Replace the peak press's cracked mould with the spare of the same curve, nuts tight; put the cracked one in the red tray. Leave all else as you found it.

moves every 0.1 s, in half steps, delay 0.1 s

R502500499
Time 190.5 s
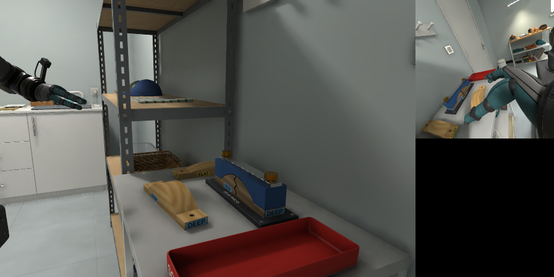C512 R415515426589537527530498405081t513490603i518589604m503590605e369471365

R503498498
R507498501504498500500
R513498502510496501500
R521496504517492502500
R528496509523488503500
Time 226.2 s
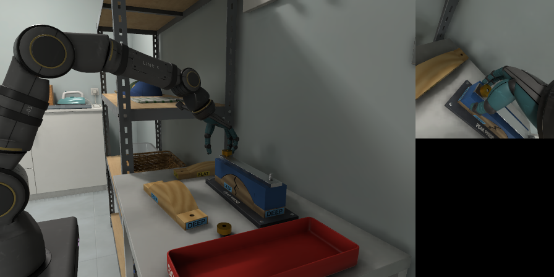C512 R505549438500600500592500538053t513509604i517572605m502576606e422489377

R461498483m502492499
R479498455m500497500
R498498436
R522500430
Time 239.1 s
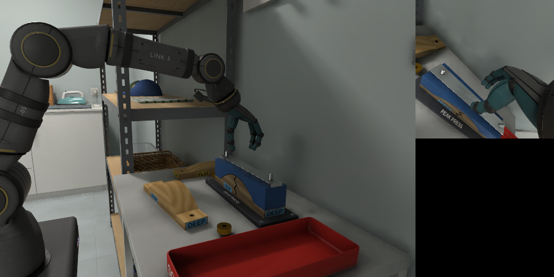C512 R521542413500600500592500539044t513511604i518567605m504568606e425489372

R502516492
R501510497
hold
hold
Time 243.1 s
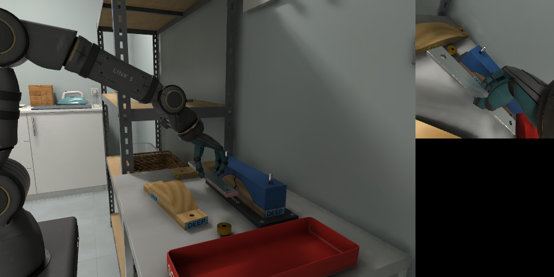C512 R498560413500600500592500538025t512521604i517558605m503558605e410484367

R496568500
R497546499
R500526500
hold
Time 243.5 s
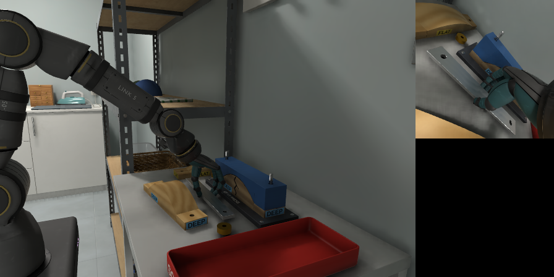C512 R497572413500600500592500539025t512521604i517558605m503558605e414485369

R502504499
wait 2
Rt501516495i500490497m500495498
R502500499t500506499i500496499m500498499
Rt500499500i500501500m500501500
R502496499t500499500i500501500m500501500
R500488500t500498500i500502500m500502500
R500474500t500498500i500502500m500502500
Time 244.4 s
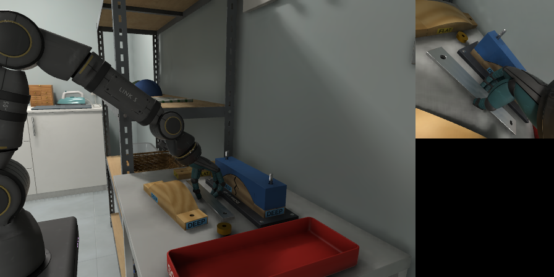C512 R497573413500600500592500539028t512519604i517559605m503560605e414485369

R500450500t500494500i500505500m500505500
R502426499t500489500i500511500m500511500
R502406499t500485500i500515500m500515500
R506398499t501483500i500518500m500518500
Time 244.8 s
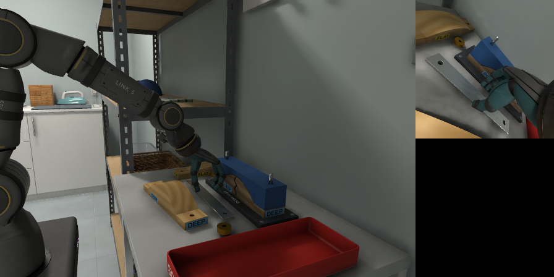C512 R497566413500600500592500538039t512514605i517565605m503565605e411484368

R521404497t501486500
R544416496
R576434496
R599450497t500499500
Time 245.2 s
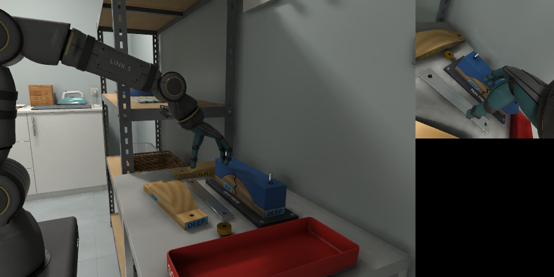C512 R500549413500600500592500538074t513496605i517582605m503583605e409484366

R607468494
R600480494
R571496496
R545508498
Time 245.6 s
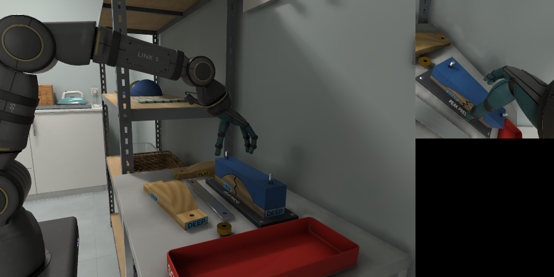C512 R516543412499600500592501538076t513495605i517583605m503583605e421487371

R521514500
R509514500
R502510499
hold
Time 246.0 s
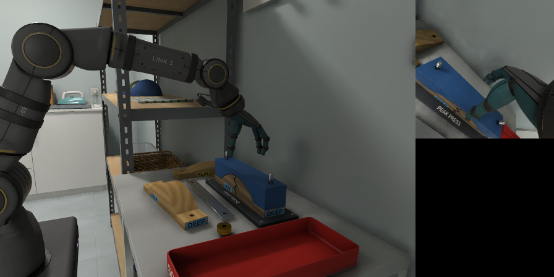C512 R522544412499600500592500539076t513495605i517583605m503583605e426489372

hold
hold
R500512500
R499526498
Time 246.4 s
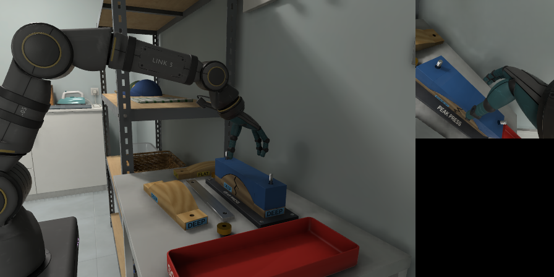C512 R522545412500600500592500538076t513495605i517583605m503583605e426489372

R499542498
R499552498
R502550499
R502540499
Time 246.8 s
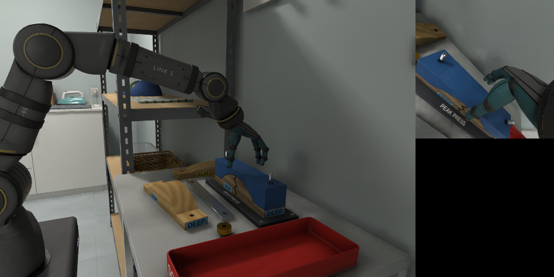C512 R522553412500600500592500539076t513495605i517583605m503583605e427490372

R500524500
hold
hold
hold
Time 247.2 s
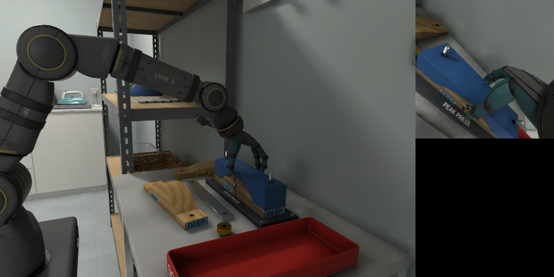C512 R521556412500600500592500538076t513495605i517583605m503583605e427490372

R501500497
hold
Rt500505500i500494500m500494500
Rt500511500i500489500m500489500
Rt500511500i501488500m500488500
Rt500510500i501489500m500488500
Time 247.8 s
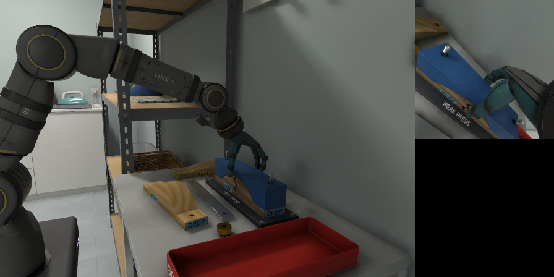C512 R521556412500600500592500538065t513500605i517577605m503578605e427490372

Rt500510499i500501500m500495500
Rt500504500i500497500m500499500
Rt501519498i499487499m500494499
Rt502532493i499476496m501488497
R500496500t503537491i499474495m501486497
R500492500t503538489i500473494m500484497
R500486500
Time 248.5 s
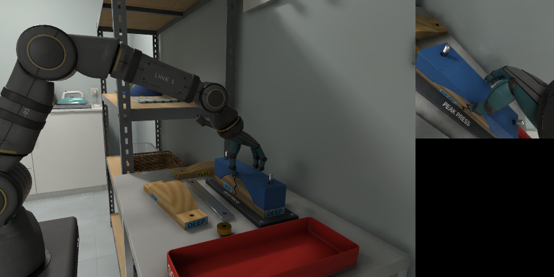C512 R521556412500600500592500538050t513508605i517570605m504571605e427490372

R500476500
R500468500i499473494
R500464500
R500458500
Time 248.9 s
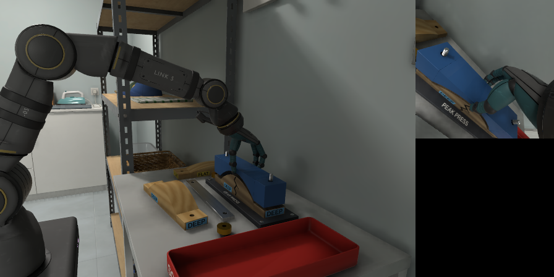C512 R522554412500600500592500538050t513508605i518570605m503571605e427490372

R498458501
R500460500
R500462500
R500460500
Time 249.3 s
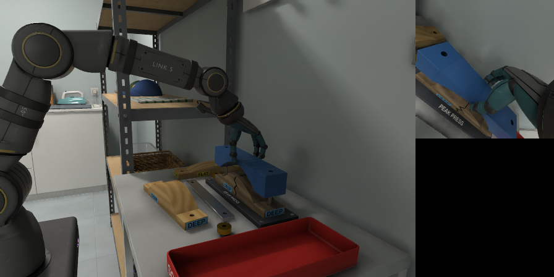C512 R522547412500600500592500538050t513508605i518570605m503571605e426489372

R498458501
R500456500
R501452497
R502448499
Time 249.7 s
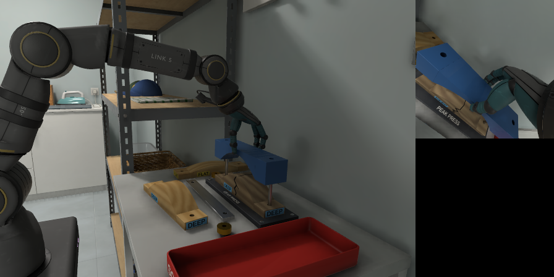C512 R521541412500600500592500538050t513508605i518570605m503571605e425489372

R498444501
R521460513
R565490525
R591528536
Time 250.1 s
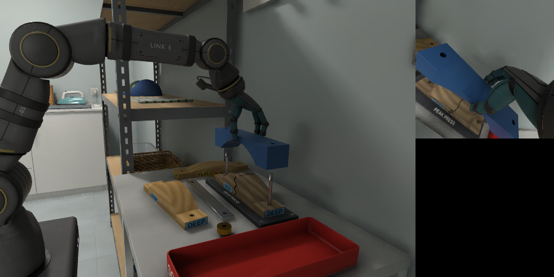C512 R523532413500600500592500538050t513508605i518570605m503571605e429491373

R590562534
R570584527
R552596519
R541600516
